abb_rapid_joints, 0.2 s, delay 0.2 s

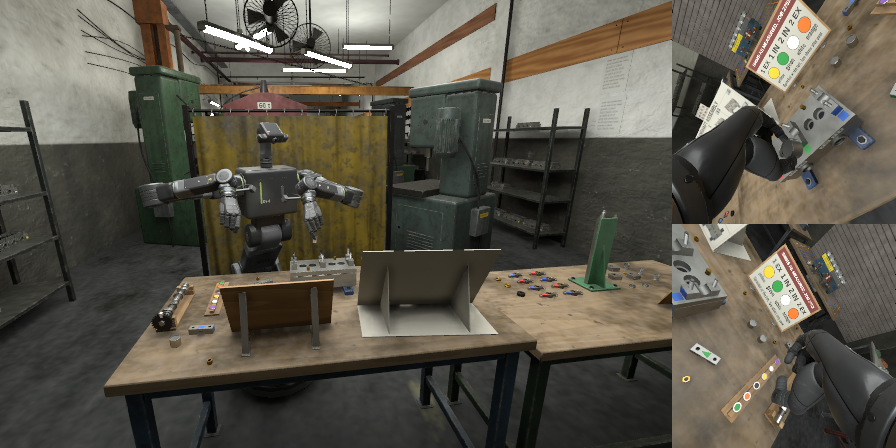R joints 94 75 -76 135 64 -91 58, 389 -309 239, -1 -17 -99, 100 -7 0, 11, tips 17 29 106, 17 66 108, 6 43 74, -10 40 66, -21 39 60. L joints 80 19 -72 106 45 -91 41, 491 -3 199, 13 22 -97, -85 53 0, 14, tips 16 -26 124, 15 -66 125, 7 -45 63, -10 -43 56, -22 -42 51. Torso joints 290. Base. Camera 1609 -633 590, -81 53 -26, 55 83 -1
T_ROB_R: MoveAbsJ [93.5,74.7,-75.8,135.4,64.0,-91.2,58.5], vmax, fine, tool0;
T_ROB_R: g_MoveTo 11.0;
T_ROB_R: Set_thumb [17.4,28.5,106.1];
T_ROB_R: Set_index [17.5,65.9,107.7];
T_ROB_R: Set_middle [6.5,43.1,74.0];
T_ROB_R: Set_ring [-9.8,40.1,65.9];
T_ROB_R: Set_little [-21.4,38.8,59.7];
T_ROB_L: MoveAbsJ [80.0,19.0,-71.6,105.8,45.3,-91.1,41.2], vmax, fine, tool0;
T_ROB_L: g_MoveTo 14.2;
T_ROB_L: Set_thumb [15.9,-26.4,124.0];
T_ROB_L: Set_index [15.5,-65.7,125.3];
T_ROB_L: Set_middle [6.7,-45.4,62.8];
T_ROB_L: Set_ring [-10.0,-43.3,56.2];
T_ROB_L: Set_little [-22.0,-42.2,51.0];
Set_torso [290.3];
Set_base [0.0,0.0,0.0];

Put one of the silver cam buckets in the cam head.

T_ROB_R: MoveAbsJ [91.9,81.6,-75.6,135.6,63.0,-89.1,56.7], vmax, fine, tool0;
T_ROB_R: g_MoveTo 11.7;
T_ROB_R: Set_thumb [17.3,28.5,106.1];
T_ROB_R: Set_index [17.4,66.2,107.5];
T_ROB_R: Set_middle [6.5,43.2,74.2];
T_ROB_R: Set_ring [-9.8,40.2,65.7];
T_ROB_R: Set_little [-21.2,38.8,59.7];
T_ROB_L: MoveAbsJ [78.3,23.4,-71.2,89.1,48.1,-74.7,22.9], vmax, fine, tool0;
T_ROB_L: g_MoveTo 0.0;
T_ROB_L: Set_thumb [16.3,-37.9,121.3];
T_ROB_L: Set_index [17.2,-54.9,122.4];
T_ROB_L: Set_middle [6.7,-45.5,62.8];
T_ROB_L: Set_ring [-10.1,-43.5,56.0];
T_ROB_L: Set_little [-21.6,-42.2,51.0];
Set_base [0.0,0.1,0.0];
